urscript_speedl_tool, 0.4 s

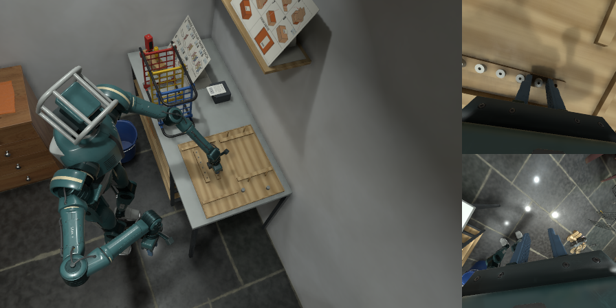R -121 1488 376, -1 96 -27, -28 -26 -93, 36. L 168 1819 937, 17 98 8, 43 0 -90, 29. Base. Camera 1854, 12 86 50, 99 -14 0

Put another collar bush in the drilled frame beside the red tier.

speedl(in_tool([0.000, 0.000, 0.000, 0.00, 0.00, 0.00]), a=5) # right
rq_move(171) # right
speedl(in_tool([-0.001, 0.000, 0.001, 0.00, 0.00, 0.00]), a=5) # left
rq_move(255) # left
set_base([0.000, 0.000, 0.000])
